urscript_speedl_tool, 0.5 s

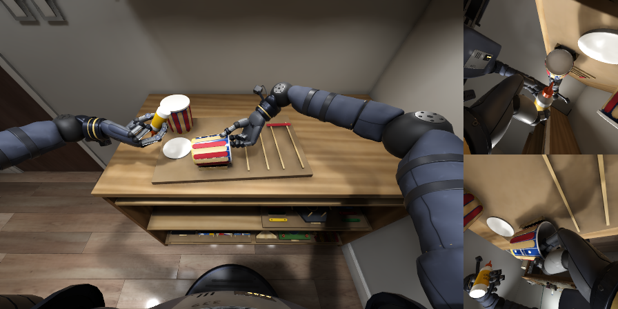R -25 388 397, -92 2 -40, 5 99 -9, 0, tips 15 38 124, 24 53 125, 6 53 125, -10 40 64, -21 39 58. L -216 326 399, 77 -15 62, -63 -38 68, 29, tips 15 -23 125, 24 -66 125, 6 -68 126, -10 -43 55, -22 -42 50. Base. Head 1 50. Camera 518, 0 77 64, 100 0 0

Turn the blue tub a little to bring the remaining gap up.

speedl(in_tool([-0.039, -0.003, 0.011, -0.32, 0.05, -0.64]), a=5) # right
rq_move(255) # right
set_thumb([0.000, 0.000, 0.000]) # right
set_index([0.000, -0.003, -0.001]) # right
set_middle([-0.001, -0.002, -0.001]) # right
set_ring([0.000, 0.001, -0.011]) # right
set_little([0.000, 0.000, -0.009]) # right
speedl(in_tool([0.000, 0.000, 0.000, 0.00, 0.00, 0.00]), a=5) # left
rq_move(216) # left
set_thumb([0.000, 0.000, 0.000]) # left
set_index([0.000, 0.000, 0.000]) # left
set_middle([0.000, 0.000, 0.000]) # left
set_ring([0.000, 0.000, 0.000]) # left
set_little([0.000, 0.000, 0.000]) # left
set_base([0.000, 0.000, 0.000])
set_head([0.00, 0.00])
